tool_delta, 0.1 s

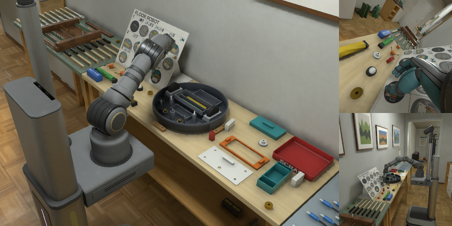R -90 836 1478, -1 100 0, -65 -1 76, 32, tips 13 17 104, 18 62 105, 4 62 105. Base. Camera 922, 0 59 81, 100 -1 0

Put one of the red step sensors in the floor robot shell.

R500501500500500500501t500500500i500500500m500500500 B492529499
